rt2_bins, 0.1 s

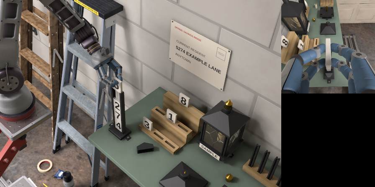R 544 -308 322, -2 -79 -62, -100 1 1, 4, tips 18 -10 146, 18 10 146, -18 10 146, -18 -10 146. Camera -203 -1189 1373, 51 50 -70, 70 -71 0

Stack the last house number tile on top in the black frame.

0 128 128 122 128 128 128 255 128 128 128 128 128 128 128 128 128 128 128 128
